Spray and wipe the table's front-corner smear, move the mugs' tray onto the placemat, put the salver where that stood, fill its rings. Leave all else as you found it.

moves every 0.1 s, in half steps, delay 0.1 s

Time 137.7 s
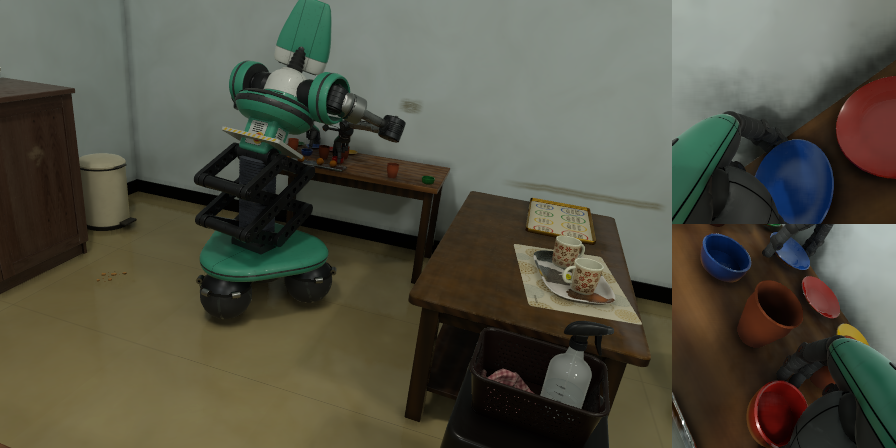C522 R516669871500600500482500598064t515506625i523586625m506586626r490540566l479539559e567608777 L485671933501600500466501406089t515504625i523402626m506398625r491460563l479461558e398607877

Rt500509500i500489500m500489500 Ll501499498
Rt500498500i501500500m500499500 Lr499500497l500499498
Rt500504499i500501500m500499499r500500499 Li500502500m500503500l500500498
Rt500508499i500500499m500498498r500500497l500500497 Lr500499498l500500498
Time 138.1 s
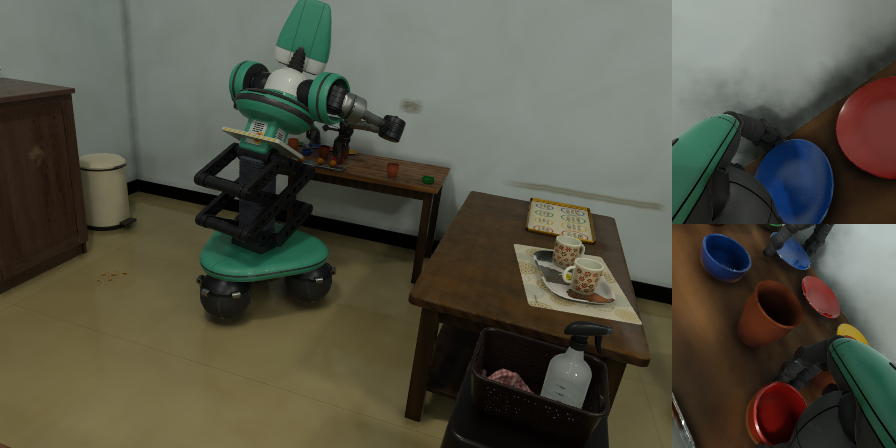C522 R516669871500600500482500598052t515510625i524577626m506578626r490540566l479539559e567608777 L485670933501600500466501406087t515502625i523403626m506399626r490460560l479460555e398607877

Ri499497499l501500497 Ll500499498
Rt500507499i500495499m500495499r500500497
Rr500500497l501501498 Lt501494500r499499499
Rl500500498
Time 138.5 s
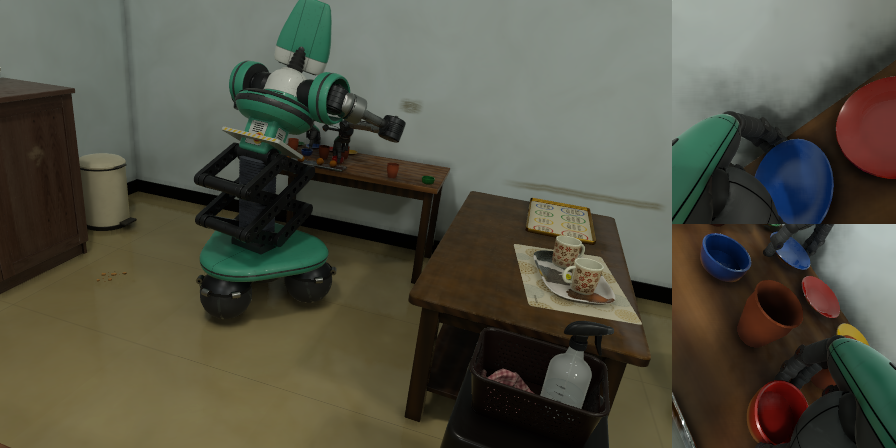C522 R516669871500600500482500598052t516512624i524578625m506579625r490540563l479539557e567608777 L485670933501600500466500406086t514502625i524403626m506400625r491459558l479459553e398607877

Rt500508500r500500497l500500498
Rr500500497l500500498 L498500500t501493501i500504501m500503501r500499499
L498496500
hold
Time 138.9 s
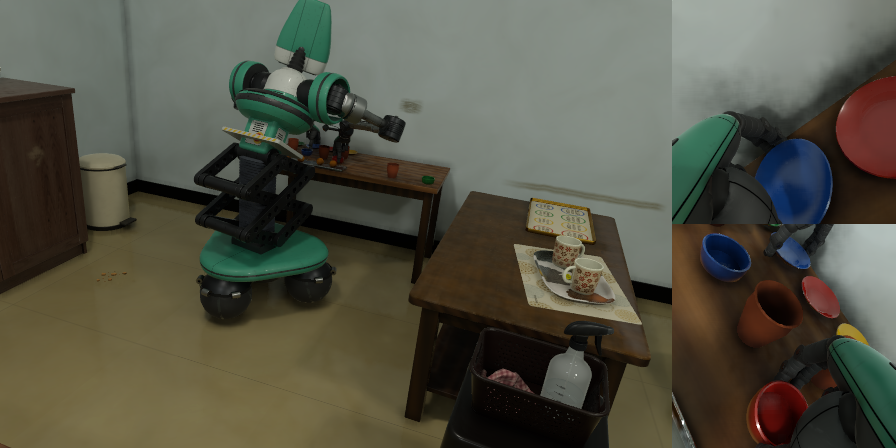C522 R516669871500600500482500598051t516511624i524577625m506578625r490540560l479540554e567608777 L485670933501600500466500406084t515501625i524403626m506400625r490458558l478459552e398607877

Ri499497500r500501499l500501499
Li499506500m500502499
hold
Rr500501499
